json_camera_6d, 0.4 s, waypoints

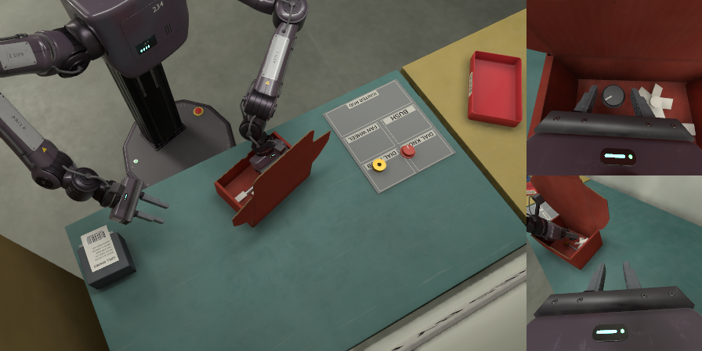R -267 98 1184, 82 37 45, -18 90 -40, 32. L 61 17 1388, 44 75 49, -75 60 -26, 61. Base. Camera 2078, -2 -42 -91
{"right": {"position": [-0.267, 0.098, 1.184], "rotation": [0.550, -0.248, -0.798, -0.180, 0.897, -0.403], "gripper": 0.032}, "left": {"position": [0.061, 0.017, 1.388], "rotation": [0.493, 0.255, -0.832, -0.752, 0.605, -0.261], "gripper": 0.061}, "base": [0.000, 0.000, 0.000]}

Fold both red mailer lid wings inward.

{"right": {"position": [-0.267, 0.097, 1.184], "rotation": [0.549, -0.250, -0.797, -0.179, 0.897, -0.405], "gripper": 0.032}, "left": {"position": [0.050, -0.017, 1.337], "rotation": [0.494, 0.256, -0.831, -0.752, 0.605, -0.261], "gripper": 0.061}, "base": [0.000, 0.000, -0.001]}
